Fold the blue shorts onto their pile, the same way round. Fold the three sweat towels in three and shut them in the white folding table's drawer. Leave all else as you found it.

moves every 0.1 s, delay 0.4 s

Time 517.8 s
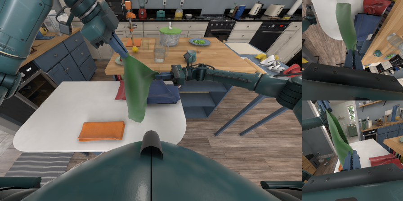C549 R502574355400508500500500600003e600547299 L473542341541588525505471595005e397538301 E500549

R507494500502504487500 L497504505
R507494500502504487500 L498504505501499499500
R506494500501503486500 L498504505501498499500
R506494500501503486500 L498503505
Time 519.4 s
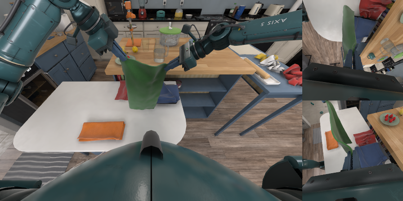C549 R513563355429567523516484597003e599502290 L470549349540586531495469595005e394543299 E500549

R505492500503502488500e489484495 L500505505501498500500
R504492499502502488500e489486496 L500506505501498499500
R504492499502502489500e489488496 L500505506500498499500
R503492500503502490500e490489497 L501504505500498499500
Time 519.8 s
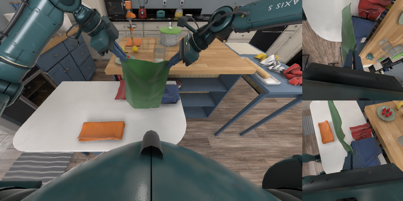C549 R516559355444578528515476596003e594493286 L469551351540586532492468594005e395544299 E500549

R503494500502501491500e491491497 L501504504
R502496499501501493500e493494499 L501503503501499500500
R501497500501501496500e497497499 L500502503
R500498500501500498500 L500501501500499500500
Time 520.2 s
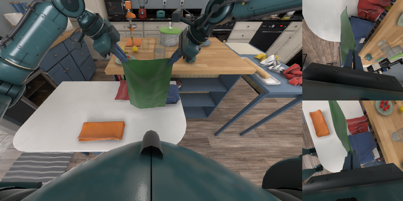C549 R517556355457584532514471595003e591489285 L470553353540585533489468594005e395545299 E500549

hold
L500500500
hold
hold
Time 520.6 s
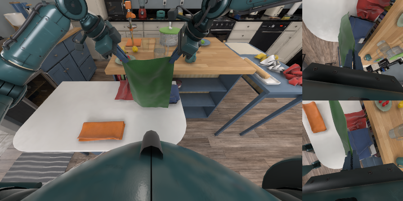C549 R518554355464587534513469594003e588486284 L470554355540585534488467594005e395545299 E500549

hold
hold
hold
hold
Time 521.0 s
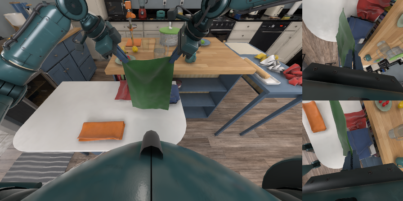C549 R518554355465587534512468594003e588486284 L470554355539585534488468594005e395545299 E500549

hold
hold
hold
hold
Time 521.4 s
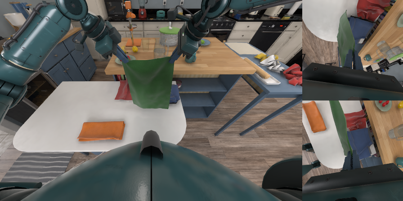C549 R518554355465587534512468594003e588486284 L470554355539585534488468594005e395545299 E500549

hold
hold
hold
hold
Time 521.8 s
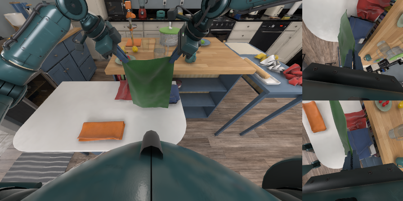C549 R518554355465587534512468594003e588486284 L470554355539585534488468594005e395545299 E500549

hold
hold
hold
hold
